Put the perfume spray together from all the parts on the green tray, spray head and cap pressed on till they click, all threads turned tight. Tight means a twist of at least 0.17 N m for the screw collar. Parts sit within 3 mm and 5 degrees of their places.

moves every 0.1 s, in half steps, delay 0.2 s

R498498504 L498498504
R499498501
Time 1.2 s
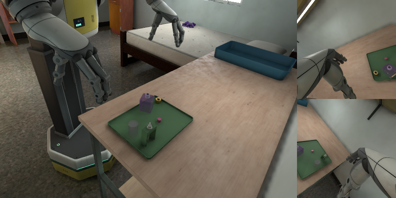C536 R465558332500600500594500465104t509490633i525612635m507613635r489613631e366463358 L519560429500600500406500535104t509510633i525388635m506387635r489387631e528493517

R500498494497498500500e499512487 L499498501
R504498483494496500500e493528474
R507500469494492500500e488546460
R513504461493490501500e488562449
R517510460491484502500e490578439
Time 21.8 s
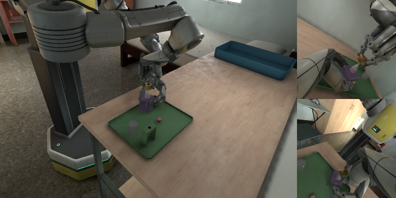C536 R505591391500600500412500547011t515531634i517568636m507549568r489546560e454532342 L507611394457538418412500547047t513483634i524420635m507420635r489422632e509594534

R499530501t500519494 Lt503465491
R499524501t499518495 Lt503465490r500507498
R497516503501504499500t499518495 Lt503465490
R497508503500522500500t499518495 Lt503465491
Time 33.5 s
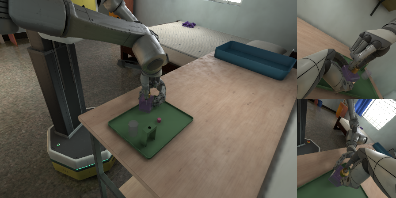C536 R505601391502600500512500599019t515526634i516575635m507547580r489543572e431516330 L507611394457538418412500547047t513484634i525420635m506421635r489422631e509594534

R500496506500430503500 Lt499464491
R498496504500472503500 Lt499464491
R497498503499494501500 Lt499464491
Lt499464491
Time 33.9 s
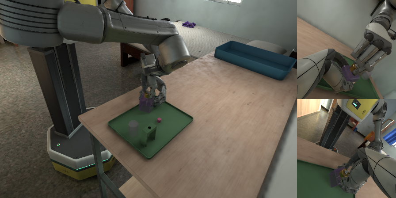C536 R506601392501600502453499588019t515526634i516575635m507547580r489543572e445523336 L507611394457537418412500547047t513484634i525420635m506421635r489422631e508594534

Rt500502500i500499500 Lt499464491
R499498501499504501500t501505500i500495500 Lt499464491
R499498501499508501500i500492500 Lt499464491
R499498501500512500500t501504500i500496500 Lt498464491
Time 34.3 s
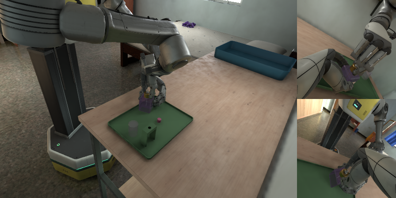C536 R505601392500600502452499588017t515527634i517575635m507547580r489543572e446523337 L507611394457537418412500547047t513484634i525420635m506421635r489422631e508594534

R499498501500516500500t500499500i500495500 Lt498464491
R499498501500532500500t501506498i501494498r500500499 Lt498464491
R499498501500552500500t501513496i502488496m500500497r500500497 Lt498464491
R499498501499580499500t502519494i503483494e443478473 Lt498464491
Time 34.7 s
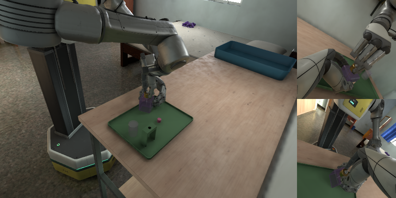C536 R506601392500600501462499592013t515529634i516570636m507547580r489543572e444523336 L507611394457537418412500547047t513484634i525420635m506421635r489422631e508594534

R499498501499598499500t501518495m500500496r500500497 Lt498464491
R499498501499596499500t501517495i502484495m500500497r500500497e437458479 Lt498464491m500510497
R499498501500584497500t501517496m500500497r500500497e455452490 Lt498465491
R500498500500574497500t501516496m500500497r500500497 Lt498465491
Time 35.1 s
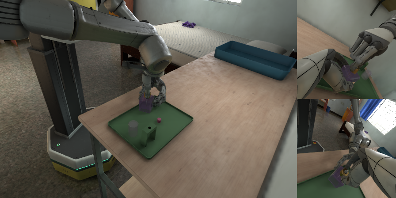C536 R506601392500600500510500600010t516532633i518568635m507547577r489543568e433519331 L507611394457537418412500547047t513483634i525420635m506421635r489422631e508594534

R500498500500568497500t501516496m500500497r500501497e476470498 Lt498465491
R497498503501564499500t501516495m500500497r500501497 Lt498465491
R496498504501560499500t501516495m500500497r500501497 Lt498465491
R497500503499562499500t502517495m500500497 Lt498465491
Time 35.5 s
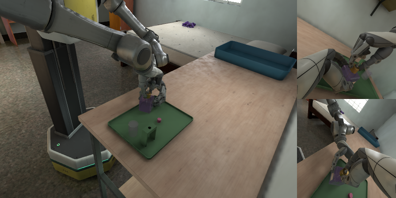C536 R506601391500600500565500576010t516532634i517569635m507547572r489544564e426510329 L507611394457537418412500547047t513483634i525420636m507421635r489422631e509594534

R498500504499580499500t501516495m500501497r500501498 Lt498464491
R500498503499600499500t501516495 Lt498464491
R500498503500610497500t501516495m500502499r500501499e531572507 Lt498464491
R500498503497614497500t501516495r500501499 Lt498465491
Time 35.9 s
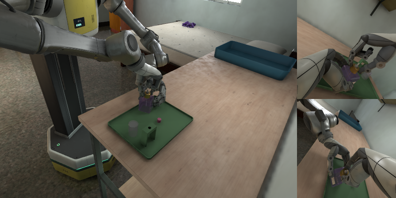C536 R505601392500600500594500534010t516532634i517569635m507547568r489545561e419522326 L507611394457538418412500547047t513484634i525420635m507421635r489422631e509594534

R500498503497616500500t501517495 Lt498465491
R500498503497616500500t502517495 Lt498465491
R500498503497616500500t502517495e611550556 Lt498464491
R500498503496610501500t502517495e609516557 Lt498465491
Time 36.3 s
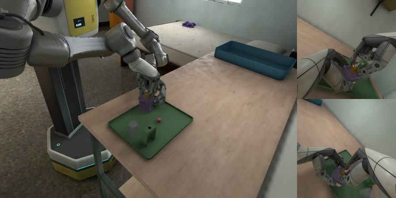C536 R506601392500600501590500455011t516532634i517568635m507549568r489546560e429536329 L507611394457538418412500547047t513484634i525420635m507421635r489422631e509594534

R500496503494574503500t502517495 Lt498465491
Rt502517495e539490521 Lt498465491
Rt502517495 Lt498465491
Rt502517495 Lt498465491
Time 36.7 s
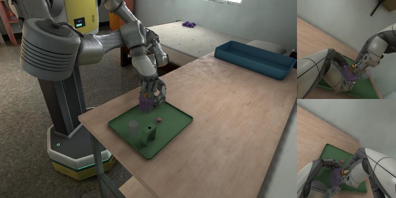C536 R506601392500600499546499411011t515532634i517568635m507549568r489546560e448541339 L507611394457537418412500547047t513484634i525420635m507421635r489422631e509594534

Rt501514496i501487496 Lt498465491
R499498501500498500500t500505499i500495499 Lt498465491
R499498501500492500500t500499500i501500500e497486497 Lt498465491
R499498501500490500500i501501500e499474496 Lt498465491
